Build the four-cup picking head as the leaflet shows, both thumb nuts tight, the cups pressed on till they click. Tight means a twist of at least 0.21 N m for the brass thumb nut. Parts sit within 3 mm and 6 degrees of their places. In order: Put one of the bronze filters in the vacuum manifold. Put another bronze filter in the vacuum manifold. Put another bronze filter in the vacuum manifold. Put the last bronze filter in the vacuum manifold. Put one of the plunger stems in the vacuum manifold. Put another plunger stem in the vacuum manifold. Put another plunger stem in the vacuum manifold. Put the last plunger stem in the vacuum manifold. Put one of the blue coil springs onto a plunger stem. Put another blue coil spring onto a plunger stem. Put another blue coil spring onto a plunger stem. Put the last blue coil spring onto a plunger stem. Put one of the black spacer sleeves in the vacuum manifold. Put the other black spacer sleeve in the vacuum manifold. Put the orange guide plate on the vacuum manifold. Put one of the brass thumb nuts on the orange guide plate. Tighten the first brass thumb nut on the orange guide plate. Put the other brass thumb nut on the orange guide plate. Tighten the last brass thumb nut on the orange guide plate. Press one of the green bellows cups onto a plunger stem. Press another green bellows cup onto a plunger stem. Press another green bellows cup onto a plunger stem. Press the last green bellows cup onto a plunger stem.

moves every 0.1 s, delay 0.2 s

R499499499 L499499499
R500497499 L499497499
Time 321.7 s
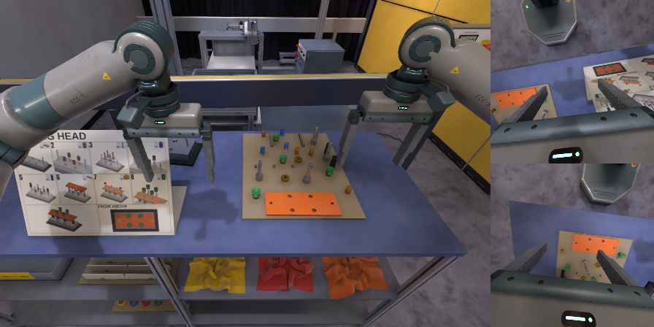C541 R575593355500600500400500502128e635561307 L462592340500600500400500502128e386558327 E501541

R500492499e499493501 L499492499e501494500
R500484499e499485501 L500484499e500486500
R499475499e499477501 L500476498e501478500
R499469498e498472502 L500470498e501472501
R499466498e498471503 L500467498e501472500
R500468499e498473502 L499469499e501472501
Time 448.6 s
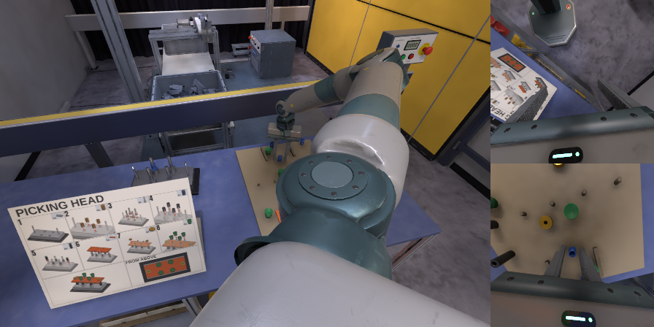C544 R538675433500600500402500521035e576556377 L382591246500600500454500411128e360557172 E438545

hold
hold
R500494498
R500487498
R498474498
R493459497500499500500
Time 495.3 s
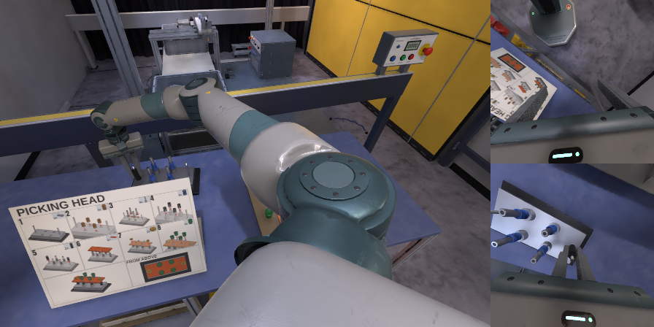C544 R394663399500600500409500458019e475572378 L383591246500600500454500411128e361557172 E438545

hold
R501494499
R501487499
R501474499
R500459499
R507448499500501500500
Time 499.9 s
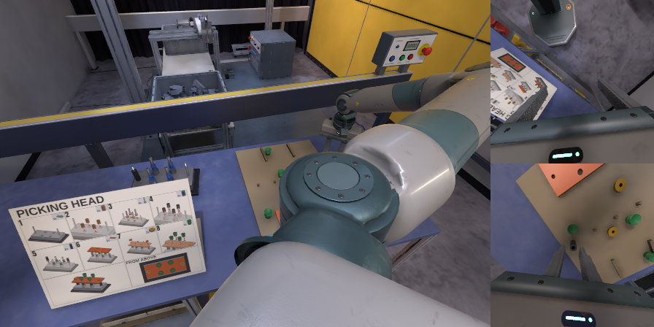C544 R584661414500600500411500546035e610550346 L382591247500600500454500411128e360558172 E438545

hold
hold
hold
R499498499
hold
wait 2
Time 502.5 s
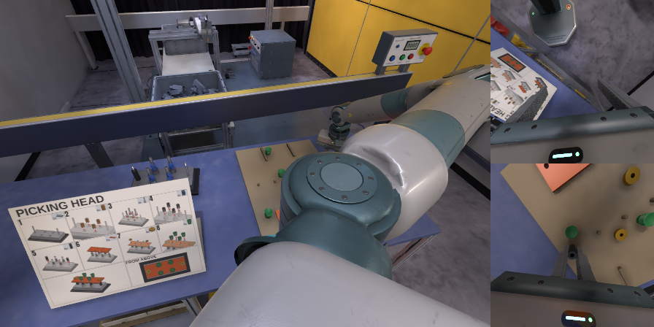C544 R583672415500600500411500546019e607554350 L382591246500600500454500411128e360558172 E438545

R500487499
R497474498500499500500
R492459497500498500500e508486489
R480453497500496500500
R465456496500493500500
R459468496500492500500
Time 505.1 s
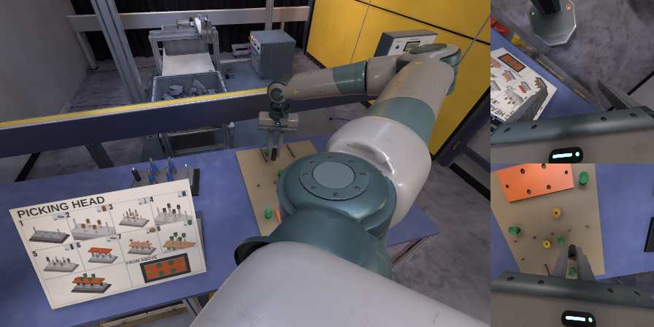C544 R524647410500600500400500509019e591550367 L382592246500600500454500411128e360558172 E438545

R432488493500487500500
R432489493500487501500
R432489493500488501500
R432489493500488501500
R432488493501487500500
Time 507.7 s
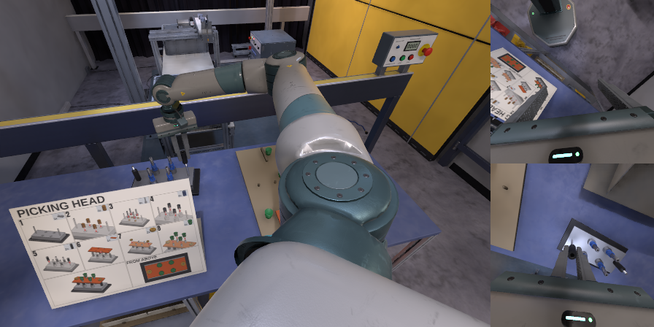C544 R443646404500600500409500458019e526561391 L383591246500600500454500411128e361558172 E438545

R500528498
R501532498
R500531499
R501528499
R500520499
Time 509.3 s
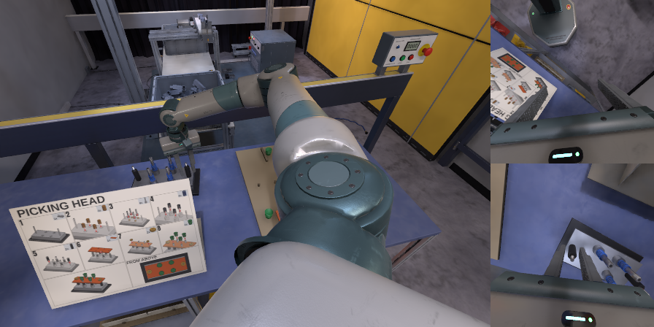C544 R443664404500600500409500458035e523568390 L383591246500600500454500411128e361558172 E438545

R500481499
R500464499e501485502
R502450499
R508441496500503500500
R517443492500507499500
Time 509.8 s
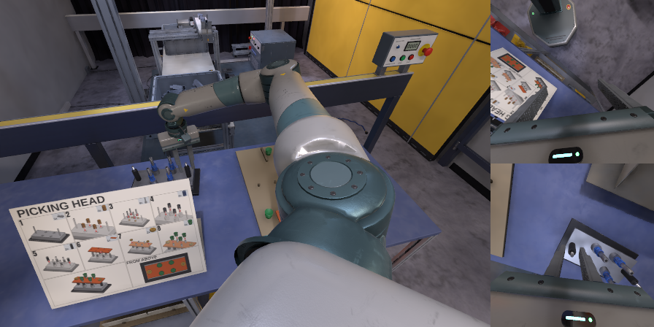C544 R443657404500600500409500458035e524566390 L383591246500600500454500411128e361558172 E438545

R531457488500513499500
R543474484500519499500
R551490481499522500500
R554500479499524500500
R555505479499524500500
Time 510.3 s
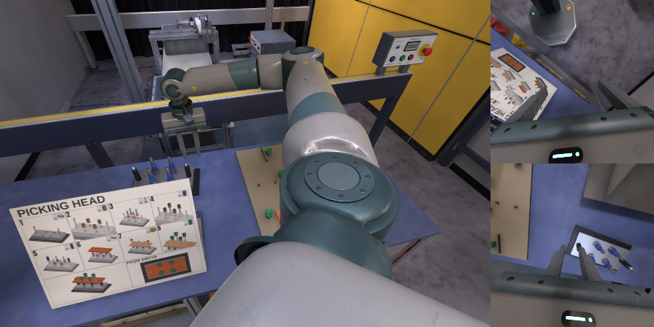C544 R454639400500600501404500473035e535558391 L383591246500600500454500411128e361558172 E438545

R555506478500524500540
R555506478499524500540
R555506479499524500540
R555507479499524499529
R555507479500525499500
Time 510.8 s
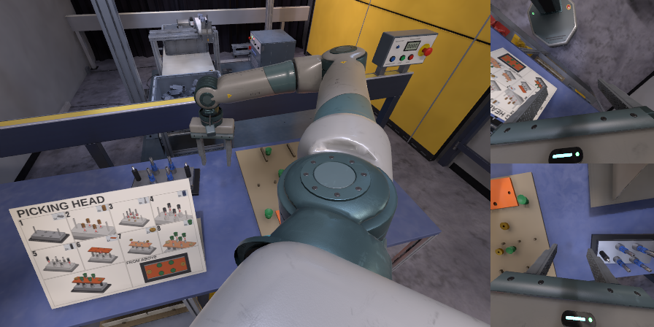C544 R476641391499600501400499509089e558556386 L383591246500600500454500411128e360558172 E438545

R555507479500525499500e546492477
R555507479500524500500e547492474
R555507479499524500500e547492471
R554506479499524500500
R555506479499524500500
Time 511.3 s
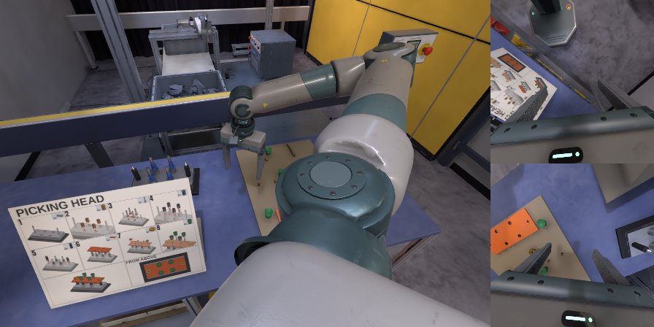C544 R498644384500600501409500541104e579552376 L382591246500600500454500411128e360557172 E438545

R554507478500524500500
R554506479500524500500e540489462
R555507479500524500500e539490459
R555506479500524500500e537489457
R555507478500524500500e535489455
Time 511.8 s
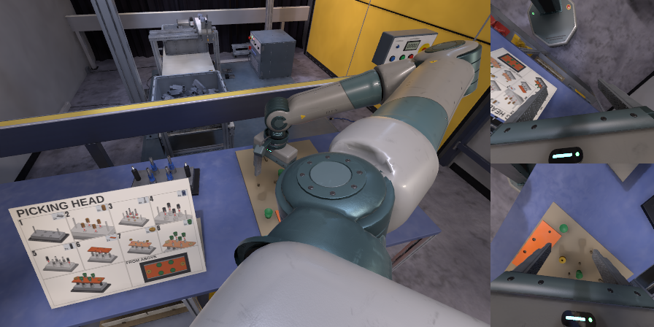C544 R523648375500600500431500573104e598547361 L382591247500600500454500411128e360558172 E438545

R555507479500524499500e532489455
R554509479500524500500e531491452
R552515480500523500500e527494455
R548520481499521500500e522499461
R535522487500515500500
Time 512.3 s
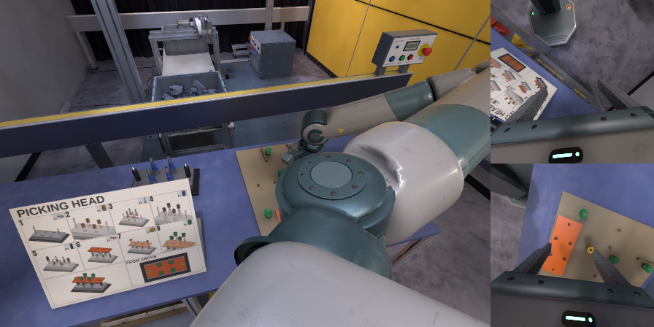C544 R546652367500600500461500592104e613542341 L382592247500600500454500411128e360558172 E438545

R520521492500509500500
R508514497
hold
hold
hold
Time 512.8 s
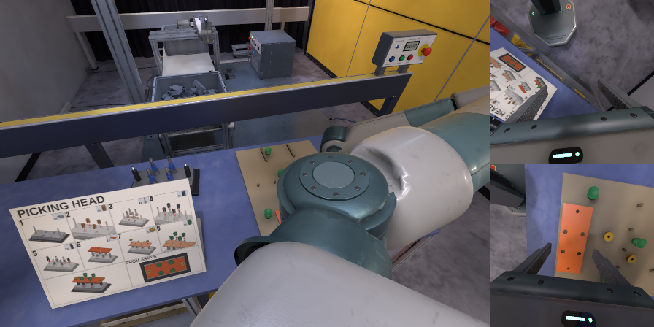C544 R557660363500600500478500597104e619544331 L382592247500600500454500411128e360558172 E438545

hold
hold
hold
hold
R500504499
R500511498
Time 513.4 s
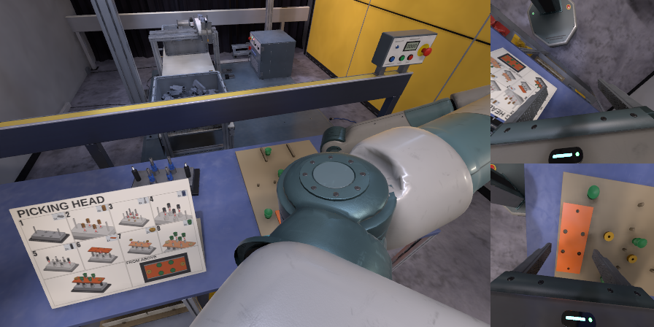C544 R557661363500600500478500597104e619544331 L382592247500600500454500411128e360558172 E438545

R500523498
R500532499e493520515
R500536499e492524516
R500533499e493522514
R500525499e494516512
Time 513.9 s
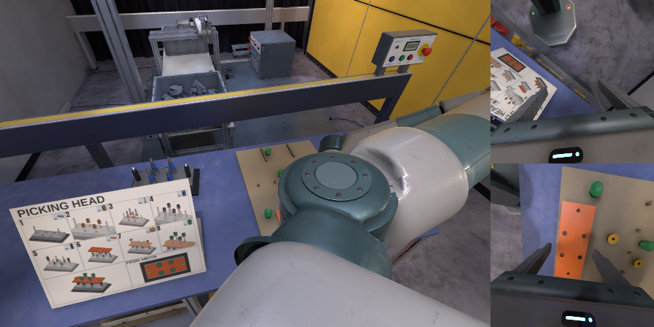C544 R557669363500600500478500597104e618547334 L382592247500600500454500411128e360558172 E438545

R501516498e496510509
Re497506503
R500502499
hold
hold
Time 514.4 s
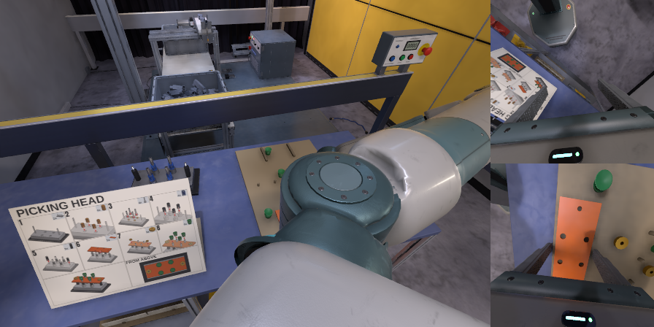C544 R557677362500600500478500597104e616553338 L382591247500600500454500411128e360558172 E438545

hold
R501499499500500500460
R501499498500500500460
R501499498500500500460
R501499498500500500490
R501498498500500500490
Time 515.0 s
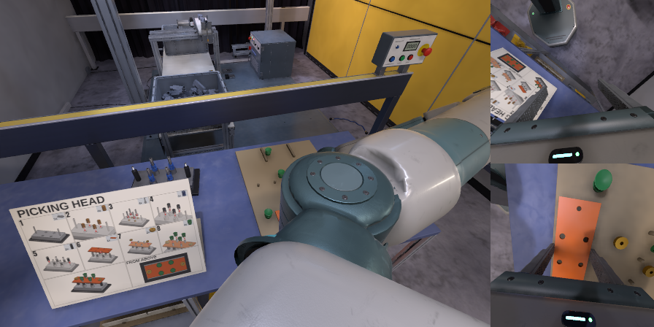C544 R557678363500600500478500597088e616554338 L382592247500600500454500411128e360558172 E438545

R500491498500500500490
R499482499
R494465501e504484493 Le500500502
R487452502e503480493
R473451506500501500500e496486505
R462459509e488495519
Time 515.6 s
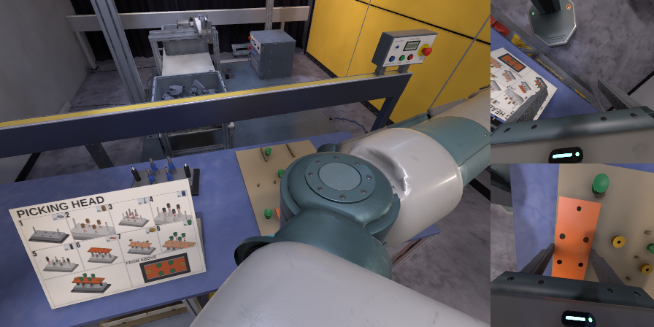C544 R556673363500600500478500598088e616551336 L382592247500600500454500411128e360558172 E438545

R461474510500501500500e484504526
R469485508
R482492504
hold
hold
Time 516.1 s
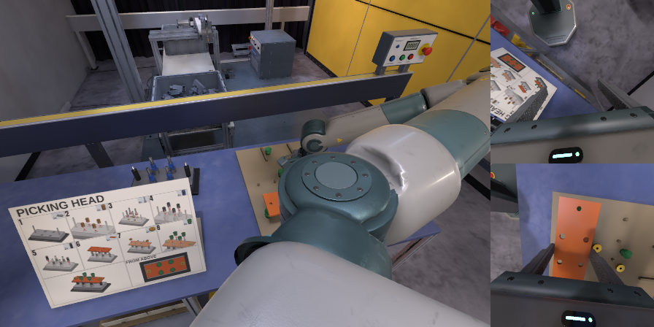C544 R544658366500600500479501598088e613548342 L382591247500600500454500411128e360558172 E438545

hold
hold
hold
hold
R493497501
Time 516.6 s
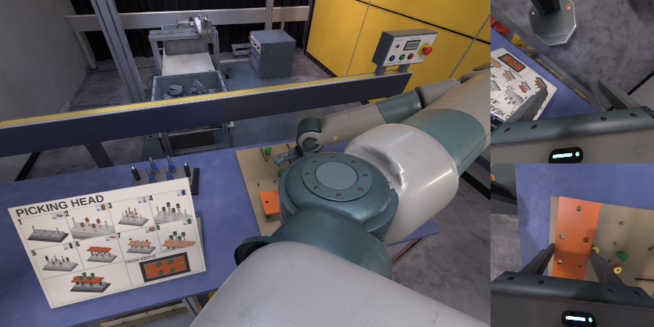C544 R541657367500600500479500598088e612548344 L382591247500600500454500411128e360558172 E438545

R484495503
R467492508500501500500
R453490513e468512541
R441488516500502500500e458515549
R436487517e452514550
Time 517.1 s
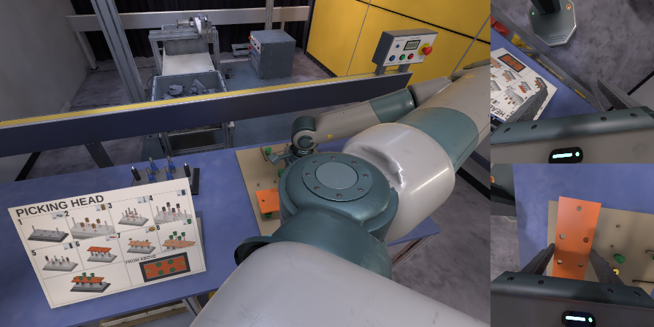C544 R536656368500600500480500598088e609549348 L382591247500600500454500411128e360558172 E438545

R434487517e447511549
R433486517501501501500e442508547
R433486516501501501500e440505544
R433486517501502501500
R433486517
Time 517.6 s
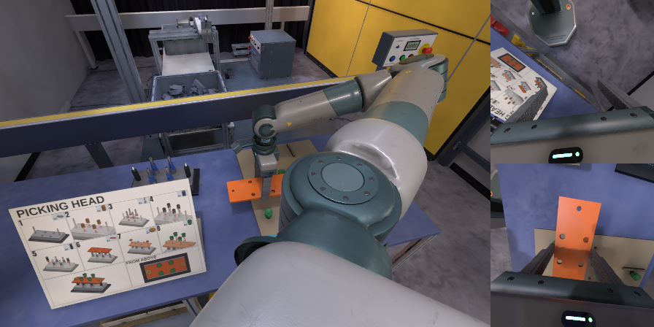C544 R513653375501600499481501598088e589555368 L382591246500600500454500411128e360558172 E438545

R433486517501502501500
R433486517
R433486517e434499525
R432485517501501501500e432496521
R433485517501502500500e432493518
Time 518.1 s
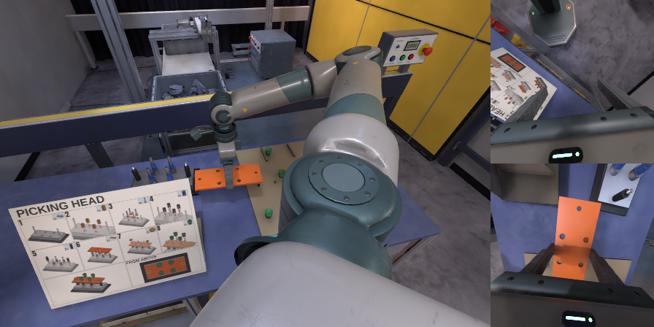C544 R482647383500600500484500599088e563556383 L382591246500600500454500411128e360558172 E438545

R433485517
R433486517501502501500
R433486517
R434486517500502501500
R434487518
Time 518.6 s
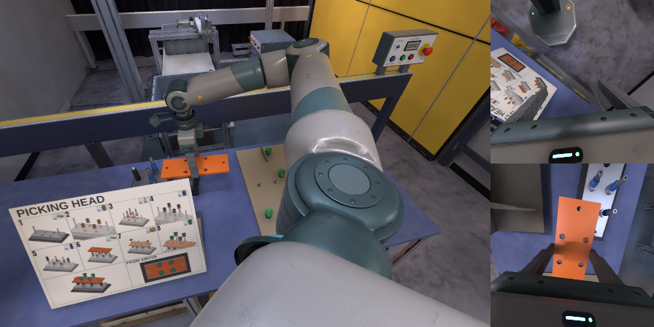C544 R453642391501600500487500599088e535554391 L383591246500600500454500411128e361558172 E438545

R435491517
R443501514501501501500e438502493
R456511510
R475516506
R490517502
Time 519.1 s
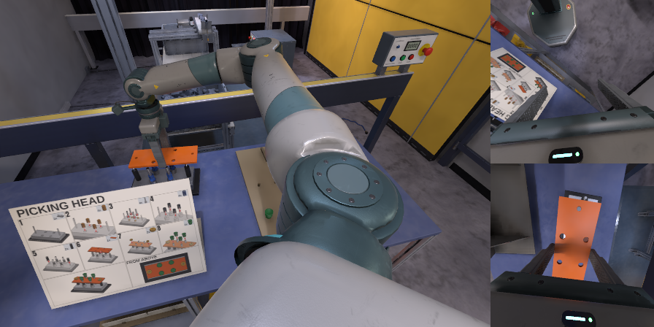C544 R427639399500600499489501599088e508554390 L383591246500600500454500411128e361558172 E438545

R499510500
hold
hold
hold
R500498499500501499500
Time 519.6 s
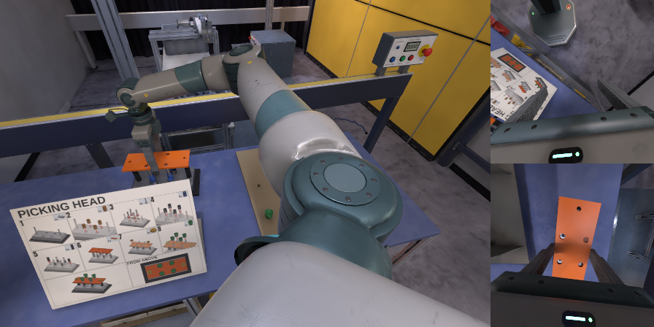C544 R418646401499600500489500599088e501557389 L383592246500600500454500411128e361558171 E438545

hold
hold
R501497498
hold
hold
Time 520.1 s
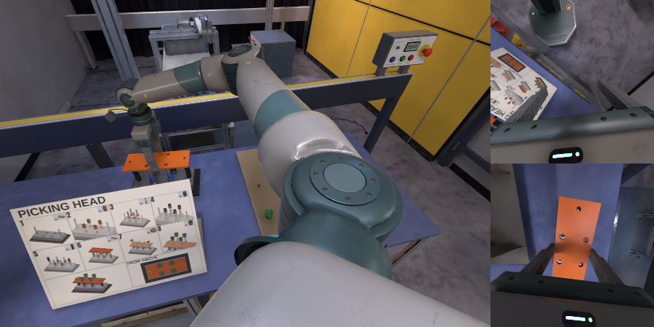C544 R418647401500600500490501599088e500557389 L383592246500600500454500411128e361558172 E438545

hold
hold
hold
hold
R501496498
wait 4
R501500498
R501502498
R501504498
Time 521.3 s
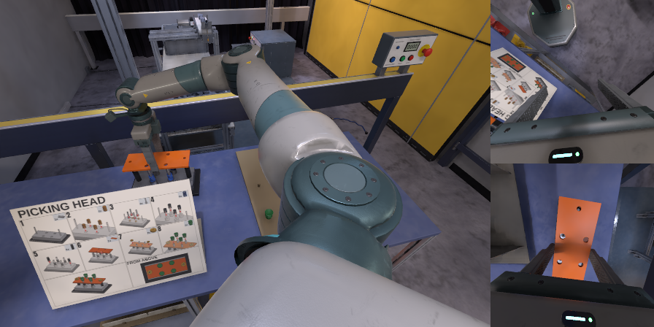C544 R419646401500600500490500599088e500557389 L383592246500600500454500411128e361558172 E438545

R500504499
R500503499
R500502499
R501501498
hold
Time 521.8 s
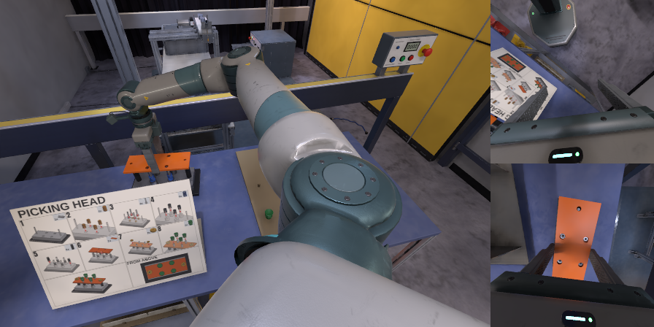C544 R419649401500600499490501599088e500558388 L383592246500600500454500411128e361558172 E438545

R501498498
hold
hold
R500503499
R501509499
R501514499
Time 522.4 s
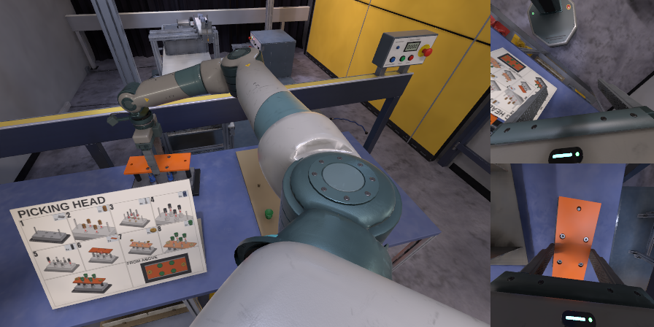C544 R419650401500600500490500600088e500559388 L383592246500600500454500411128e361558172 E438545

R501515498
R500511498
R501507498
hold
R501499499
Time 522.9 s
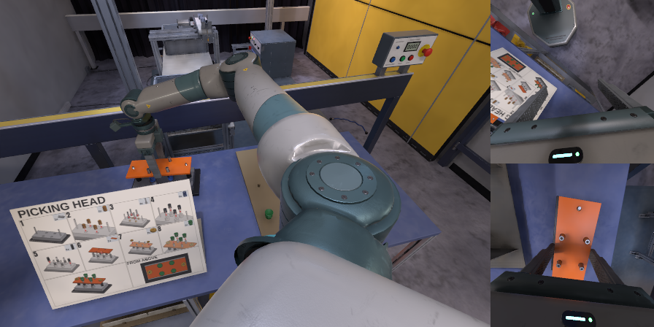C544 R419655401500600499490501600088e499561388 L383592246500600500454500411128e361558172 E438545

hold
hold
R501499498500500500516
hold
hold
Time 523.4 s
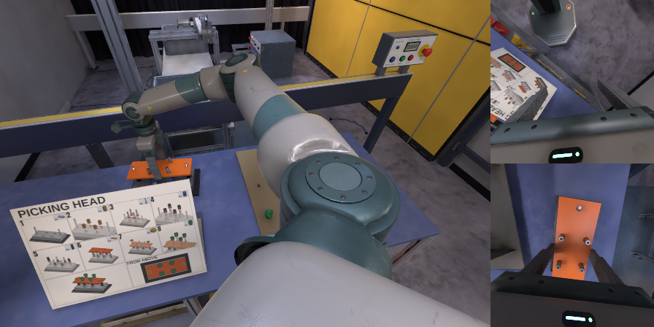C544 R419657401500600500490500599088e499562388 L383592246500600500454500411128e361558172 E438545

hold
R500498499
R500492499
R501483499
R505469498501499500500
R512459497500496500500
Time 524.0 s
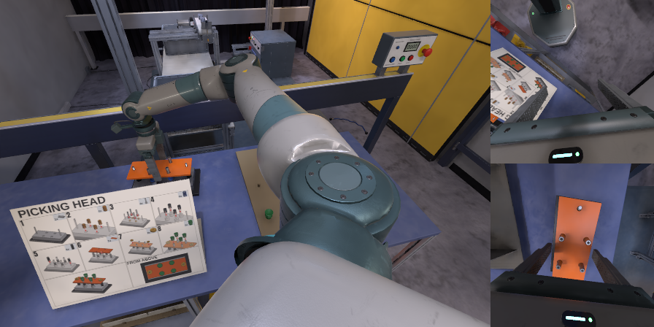C544 R418657401500600499490501599104e499562388 L383592246500600500454500411128e361558172 E438545

R528461495500491500500
R545471494500487500500e543484508
R558486492500483500500
R565498491500481500500
R567505491499480499500
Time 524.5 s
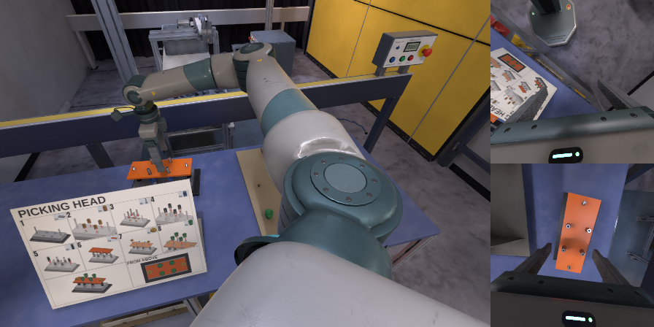C544 R424644400500600500484500599104e510555390 L383592246500600500454500411128e361558172 E438545

R567508491499480499460
R567509490499480499460
R567509490500480499460
R567508490500480499472
R567508490500480499500
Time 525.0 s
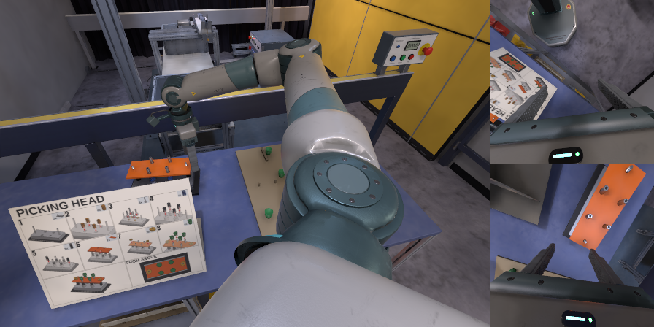C544 R453643397500600500454500589072e536554390 L383591246500600500454500411128e361558172 E438545

R567508491499480500500
R567508491499480500500
R567509491499480500500
R567509490500480499500
R567508490500480499500e554498470 Le500501500
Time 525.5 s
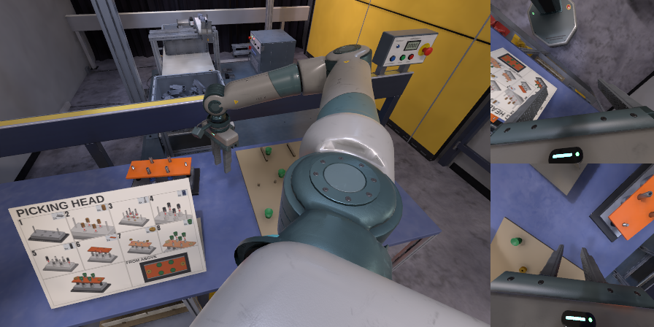C544 R482648394500600500430500571044e563555384 L383591246500600500454500411128e360558172 E438545

R566508490500480499500e553499466
R566508491500480500500
R566509491500480500500
R567510491500480500500
R566511491500480499500e542492461
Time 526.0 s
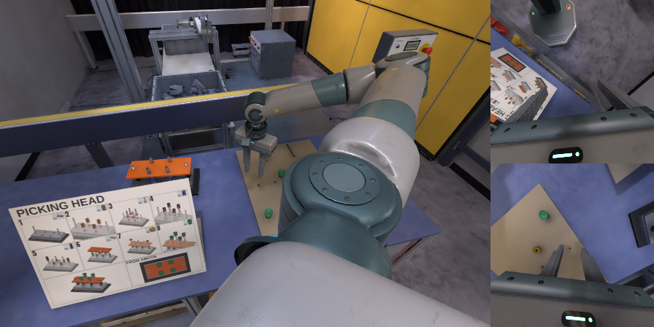C544 R507651391500600500413500550044e588555370 L382591246500600500454500411128e360558172 E438545

R561516491500482499500e533493466
R553521492500484499500e526495472
R537523494500489500500
R520520497500494500500
R507513498
